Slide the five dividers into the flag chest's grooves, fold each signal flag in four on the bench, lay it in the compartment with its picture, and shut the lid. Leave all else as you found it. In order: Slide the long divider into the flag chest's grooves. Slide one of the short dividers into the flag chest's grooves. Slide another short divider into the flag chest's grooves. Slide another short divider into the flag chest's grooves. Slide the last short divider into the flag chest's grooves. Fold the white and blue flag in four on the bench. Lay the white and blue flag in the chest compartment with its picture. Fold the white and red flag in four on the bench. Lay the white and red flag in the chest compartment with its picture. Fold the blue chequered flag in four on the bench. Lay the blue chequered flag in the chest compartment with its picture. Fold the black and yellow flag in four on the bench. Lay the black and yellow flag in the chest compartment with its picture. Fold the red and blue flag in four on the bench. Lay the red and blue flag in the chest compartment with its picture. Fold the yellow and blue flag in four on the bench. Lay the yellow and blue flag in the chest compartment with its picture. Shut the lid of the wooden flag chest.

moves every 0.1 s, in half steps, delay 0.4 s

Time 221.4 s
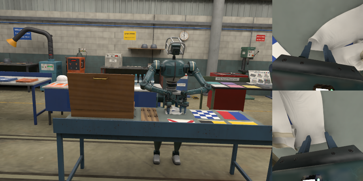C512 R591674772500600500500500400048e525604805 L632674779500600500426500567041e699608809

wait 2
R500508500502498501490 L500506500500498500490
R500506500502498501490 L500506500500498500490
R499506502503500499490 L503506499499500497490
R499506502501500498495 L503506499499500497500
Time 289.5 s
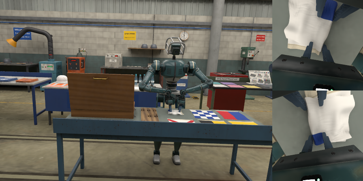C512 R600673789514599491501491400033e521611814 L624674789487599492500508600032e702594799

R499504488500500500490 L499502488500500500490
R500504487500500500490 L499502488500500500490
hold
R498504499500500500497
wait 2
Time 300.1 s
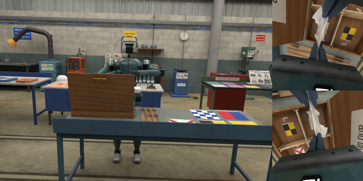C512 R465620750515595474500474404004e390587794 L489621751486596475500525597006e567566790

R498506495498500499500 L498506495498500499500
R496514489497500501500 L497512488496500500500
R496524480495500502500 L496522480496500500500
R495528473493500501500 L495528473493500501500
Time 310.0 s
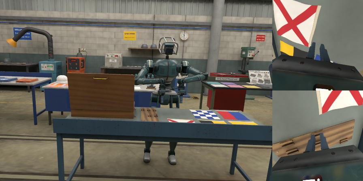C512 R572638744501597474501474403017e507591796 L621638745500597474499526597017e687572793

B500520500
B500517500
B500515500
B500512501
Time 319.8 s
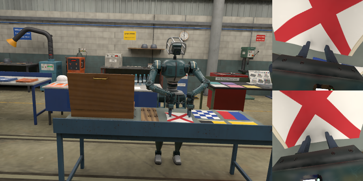C512 R591672745500600500499500400050e540603799 L640672744500600501501499600050e690592794

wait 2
R500502500 L500502500
R500504500 L500504500
R500506500 L500506500
R500508500 L500508500
R500510500 L500508500
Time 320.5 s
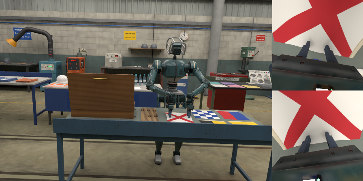C512 R591673745500600500500500400050e541604799 L640673744500600500500500600050e690593794

R500510500500500500500 L500508500
L498508499
R499508502 L500510500
hold
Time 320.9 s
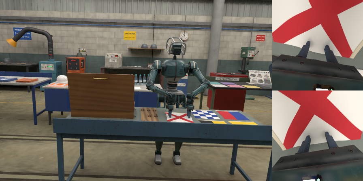C512 R591673744500600500500500400050e541604799 L640674744500600500501500600050e690594794

hold
hold
R500508500502500501490 L500510500500500500490
R500508500502500501490 L500508500500500500490
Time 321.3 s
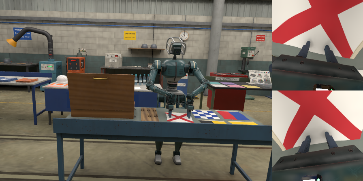C512 R591673744500600499499499400050e541604799 L640675744500600500501500600050e689594794

R499508502503500499490 L501508498498498499490
hold
L501506498
hold
hold
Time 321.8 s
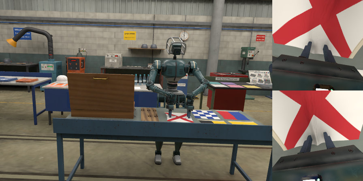C512 R591673744500600500499500400036e541604799 L640675744500600500500500600035e689594794

hold
R499508502500500500490 L500508500499500502490
R499508502502500501490 L500508500499500502490
R499508502502500501490 L500506500500500500490
R497508501502500501496 L501508498500500500496
hold
R499510502
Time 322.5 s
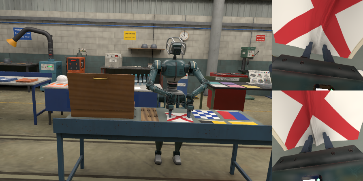C512 R591673744500600499500499400030e541604799 L639675744500600500500500600030e689594794

hold
R499508502
hold
hold
L501506498
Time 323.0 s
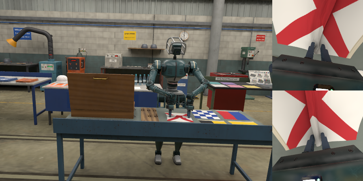C512 R591673744500600500500500400023e541604799 L639675744500600500500500600022e689594794

hold
hold
hold
L502508501
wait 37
R499508502501500498490 L501508498500500500490
R499508502501500498490 L501506498500500500490
R499508502502500501491 L502506501500500500490
R497508501502500501493 L502506501500500500494
R497508501500500500494 L502506501500500500495
R497508501500500500495 L501508498
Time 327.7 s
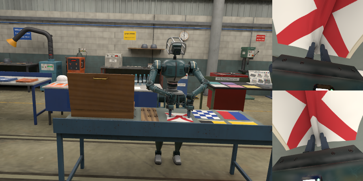C512 R591673744500600499500499400015e541604799 L639675744500600500500500600015e689594794

R497508501502500501495
R497508501502500501495 L502506501
hold
hold
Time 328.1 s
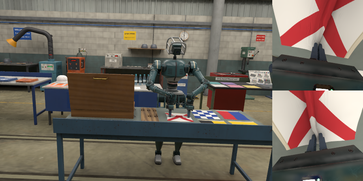C512 R591673744500600499500499400011e541604799 L639675744500600500500500600002e689594794

L502508501
hold
hold
L502506501
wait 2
R497506501 L502508501
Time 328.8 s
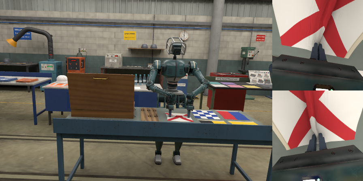C512 R591673744500600499500499400010e541604799 L639675744500600500500500600002e689594794

hold
L502506501
R497508501
hold
hold
L502508501
hold
hold
hold
L502506501
hold
hold
R497506501
L502508501
hold
R497508501 L502506501
hold
hold
hold
L502508501
hold
hold
hold
L502506501
hold
R497506501
hold
L502508501
R497508501
L502506501
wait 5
R496496503 L502498501
R498486504 L502486501
R499470502 L502468501
R499456502 L501454503
R500444500 L501442503
R498434499 L501434503501500498500
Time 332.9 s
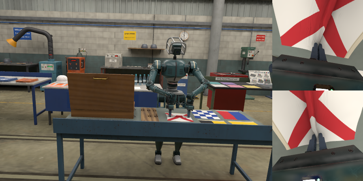C512 R591673745500600500500500400010e541604799 L639675744500600500500500600002e689594794

R499430502 L501432503
R498430504 L501428503
R498432504502498501500 L501428503
R499434502 L500432504e514466494
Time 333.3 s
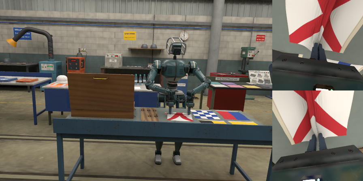C512 R591664745500600500500500400010e538602798 L640665745500600500500500600002e693590794

R499442502 L501440503e509464491
R500450500 L501450503e507474495
R500464500 L501464503
R498476499 L501476503
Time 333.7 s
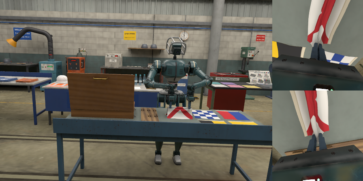C512 R591649745500600500500500400010e535597796 L640650745500600500500500600002e697584792

R499488502 L502486501
R499496502
L501500498
hold
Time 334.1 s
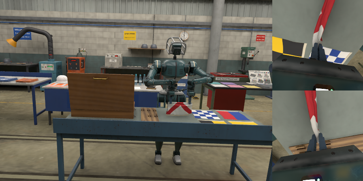C512 R591638746500600500500500400010e534593794 L640638746500600500500500600002e699578791

hold
hold
hold
hold
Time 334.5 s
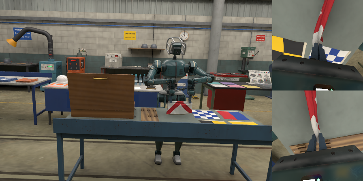C512 R591636746500600500500500400010e534592794 L640637746500600500500500600002e699577791

hold
hold
hold
hold
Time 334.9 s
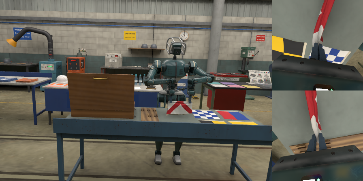C512 R591636746500600500500500400010e534592794 L640637746500600500500500600002e699577791

hold
hold
hold
hold
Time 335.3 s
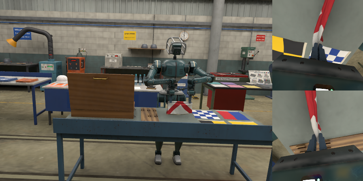C512 R591636746500600500500500400010e534592794 L640637746500600500500500600002e699577791

hold
R499504506496500500500 L501504507496498500500
R500508513494500499500 L500508513491498500500
R500514522489500499500 L500514522489500499500
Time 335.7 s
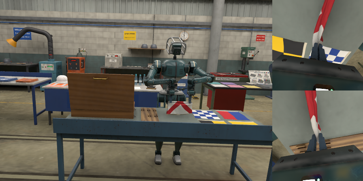C512 R591636746500600500500500400010e534592794 L640637746500600500500500600002e699577791

R500516527484500501500 L501518530485500499500
R500524536479500501500 L502524537482500500500
R501528543479500501500 L501528543479500501500
R500532545482500500500 L500532545480500499500
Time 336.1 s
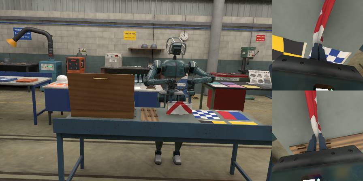C512 R591637747500600498500498400010e533593795 L640638747500600497499503600002e701578792

R501534543483500498500 L500536545482500500500
R500536542485500499500 L501536543484500501500
R500536542484500501500 L500536540487500500500
R500536542484500501500 L502538541487500500500
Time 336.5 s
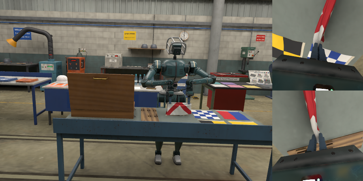C512 R591643756500598482500482402007e525599802 L640643756500598482499518598002e708582796

R501536543487500500500 L502536541485498499500
R501536543487500500500 L501536543485500499500e505522513
R500536542487500500500 L501536543487500500500
R500536542487500500500 L502536541488500501500
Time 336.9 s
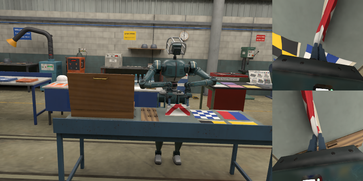C512 R591650764500596471500471404008e521603807 L639650765500596472500528596002e711586800

R499538544488500501500e491516527 L501538543488500501500
R500536542490500502500 L501538543489500499500
R500536540491500500500 L502538541489500499500
R500532536491500500500 L500534536491500500500
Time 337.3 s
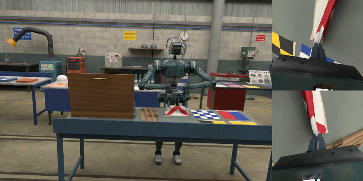C512 R591658773501592461500461408008e518608814 L639658774501592461499539592002e712592803

R499526530493500501500 L500528531494500499500
R499520524496500500500 L500520522496498500500
R500516518496500500500 L502514514
L501508507498500499500
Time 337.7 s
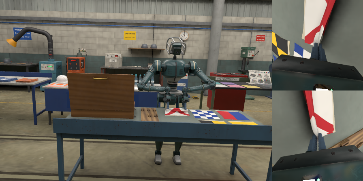C512 R591666783500589454500454411008e517612820 L639666783500589454500546589002e712599807

L501502503
hold
hold
hold
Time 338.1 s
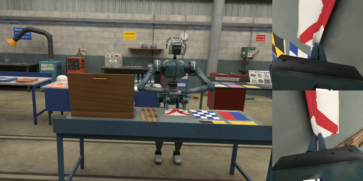C512 R591671788500586450501450414008e517614824 L639671788501587450499550587002e711603810

R500500500500500500513 L500500500500500500517
hold
hold
R500500500
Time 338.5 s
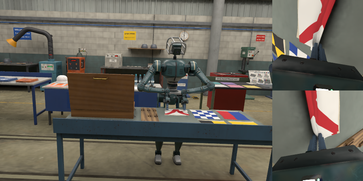C512 R591671788500586450501450414008e517614824 L639671789501586450499550586002e711603810

hold
hold
R499488506504500500540 L500488504504500500540
R499476511509500500540 L500476509509500500540
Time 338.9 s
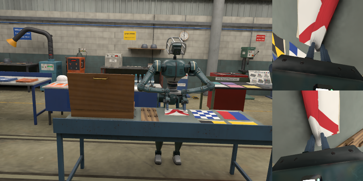C512 R591671788500586450501450414021e517614824 L639671789501586450499550586019e711603810

R499468515513504500540 L500468509513504500540
R502466519516508499540 L500466504515510501540
R506470516517516497540 L497472488515518501540e516458481
R505480512514524498534 L494482471515526501534e512454479
R506486510512528497500 L492486461513530500500
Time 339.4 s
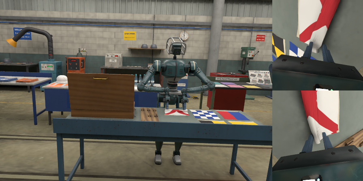C512 R591666790500589455499455411041e516613823 L639667790500589455500545589041e712601809

R507490508511528496500 L492490461512530499500
R509492504510530494500 L491490460512532499500
R509494504510530494500 L491492460512532499500
R512494503510530494500 L488492461512530499500
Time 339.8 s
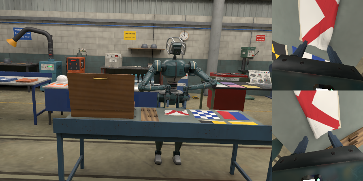C512 R592662793496593464487464408073e519614822 L638662786494593465513536592072e714594806

R513492502509530495500 L486492460510532498500
R514492503507528495500 L485492462510532498500
R515494501506528492500e521510499 L484494465511530496500
R516496499506530492500e521510499 L483494467509530495500
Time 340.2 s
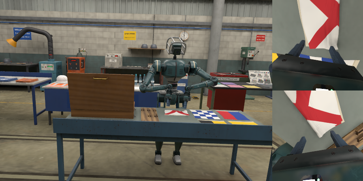C512 R594660794493596474462474411084e525618822 L636660776486596477537526589084e714585802

R519496498506532492500 L480496468509532495500
R521498499506530492500 L480498472508532497500
R521500497504530493500 L478498476506532496500
R522502495504530493500 L477500478506532496500
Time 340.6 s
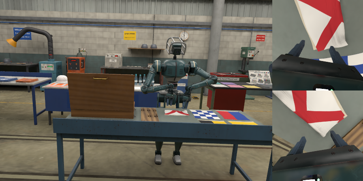C512 R597658795493598480444480419084e528620822 L633659769484598487555520581084e711582798

R523504494504532493500 L476504481506532496500
R523506494501532494500 L476506486506532496500
R524506492499532493500 L476508490504532495500
R523508489499530493500 L477510493504532495500
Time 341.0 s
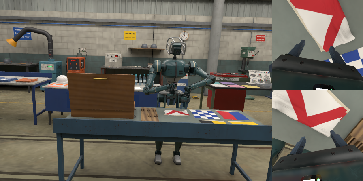C512 R601658794495599485426486434084e534624823 L629659763485599497574514566084e704580794

R523510489501530494500 L476510495504532495500
R522508486499532493500 L478508496504532495500
R521508484498532495500 L479508497503532495500
R521510484498532495500 L480510499503532495500e457498492
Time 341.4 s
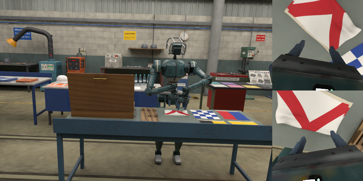C512 R606659793497599488412492454084e540627825 L624660760488599505588509547084e695581790

R520510483498532495500 L481510502503532495500
R515508483498528495500 L484506501503528495500
R511506486498522495500 L488506503502522496500
R510504489497516496500 L491506500502516496500
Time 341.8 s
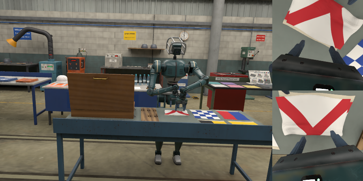C512 R611662790499599488403496476084e546629827 L619662759493599511597504524084e685582789

R506502492498512499500 L496504500501512498500
R502502496498506499500
L500500500500502500500
R500500500
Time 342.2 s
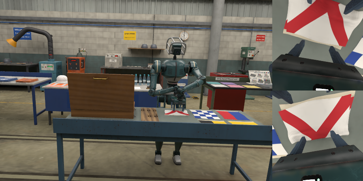C512 R615663786500599487400500496084e552631829 L616664759499599514600500504084e676583788

R500500500500500500500
hold
R500500500
hold
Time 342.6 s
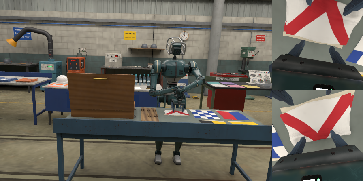C512 R615664786500599486400500499084e552631829 L615664760500599514600500501084e676583788

hold
R500508500500502500500 L499510502500502500500
R499518502 L496520505
R500530504500504500500 L494532508500504500500
R497536505500506500500 L493536510498506499500
R497534505 L493532510
R498524504500502500500 L495524506500504500500
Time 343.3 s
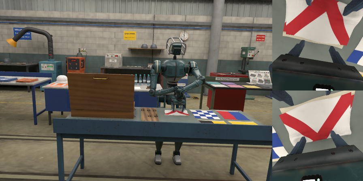C512 R615665786500599486400500500084e552631829 L615665760500599514600500500084e675583788

R499512502500502500500 L498514504
hold
hold
R500500500
